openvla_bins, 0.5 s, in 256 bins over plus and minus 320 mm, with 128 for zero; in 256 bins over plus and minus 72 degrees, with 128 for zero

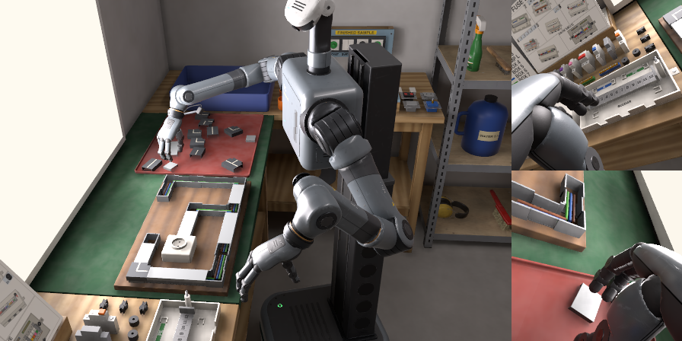R -309 -66 1946, 7 81 58, -56 51 -65, 49, tips 17 14 123, 27 79 124, 6 80 124, -13 40 67. L 29 245 1126, 4 84 54, 98 -12 12, 96, tips 17 13 122, 29 -106 123, 6 -107 125, -18 -107 121. Base. Camera 1839, -4 -84 -54

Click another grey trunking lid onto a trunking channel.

124 132 124 123 126 131 134 128 128 128 128 128 128 128 128 128 128 128 128 128 128 128 128 128 128 255 128 128 128 128 128 128 128 128 128 128 128 128 128 128 128
